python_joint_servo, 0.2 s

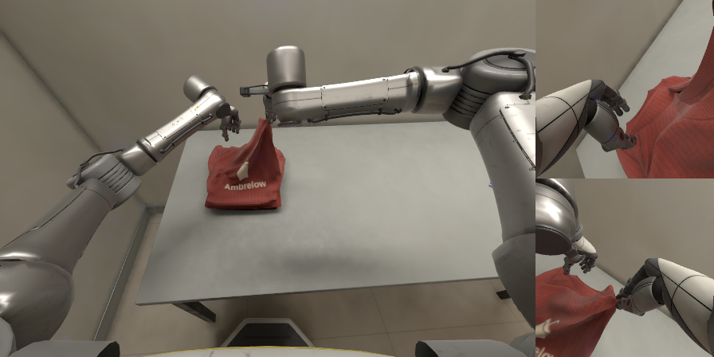R joints 89 43 -82 112 46 -77 91, 692 -10 1098, 15 1 -99, 99 8 15, 0, tips 17 44 135, 24 56 136, 6 49 133, -11 52 131. L joints 58 32 -44 78 49 -70 22, 802 146 954, -5 2 -100, -92 40 6, 48, tips 13 -19 134, 25 -82 136, 6 -83 136, -11 -83 132. Torso joints 749. Base. Head 0 49. Camera 136 1 1445, 66 0 -75, 0 -100 0
right.servo_j([1.548, 0.746, -1.432, 1.947, 0.804, -1.344, 1.595])
right.gripper.move(0.000)
right.move_thumb(0.017, 0.044, 0.135)
right.move_index(0.024, 0.056, 0.136)
right.move_middle(0.006, 0.049, 0.133)
right.move_ring(-0.011, 0.052, 0.131)
left.servo_j([1.018, 0.557, -0.760, 1.356, 0.854, -1.229, 0.387])
left.gripper.move(0.048)
left.move_thumb(0.013, -0.019, 0.134)
left.move_index(0.025, -0.082, 0.136)
left.move_middle(0.006, -0.083, 0.136)
left.move_ring(-0.011, -0.083, 0.132)
torso.move(0.749)
base.move(0.000, 0.000, 0.000)
head.move(-0.001, 0.849)

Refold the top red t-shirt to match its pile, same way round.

right.move_thumb(0.021, 0.073, 0.123)
right.move_index(0.021, 0.037, 0.128)
right.move_middle(0.005, 0.046, 0.132)
left.servo_j([1.025, 0.534, -0.777, 1.327, 0.903, -1.212, 0.295])
left.move_thumb(0.014, -0.019, 0.134)
head.move(0.000, 0.849)
